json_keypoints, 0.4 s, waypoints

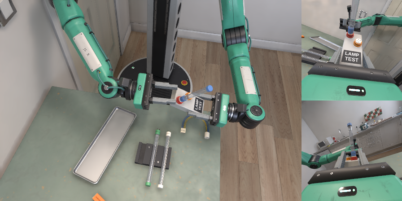R 609 262 220, -19 98 6, 95 20 -24, 40. L 567 329 142, 15 -99 5, -97 -14 22, 62. Camera 1061 342 824, -55 -19 -82, -35 94 2
{"right": {"points": [631.7, 144.0, 212.8, 580.2, 255.5, 227.6, 637.5, 267.6, 213.4]}, "left": {"points": [548.9, 447.2, 136.2, 527.8, 323.1, 150.9, 606.9, 334.5, 133.2]}}

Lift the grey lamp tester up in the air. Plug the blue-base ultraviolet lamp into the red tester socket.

{"right": {"points": [672.1, 133.8, 334.3, 592.8, 227.7, 348.8, 644.9, 254.5, 334.6]}, "left": {"points": [537.7, 392.2, 127.8, 557.0, 268.9, 138.0, 620.3, 298.3, 121.4]}}
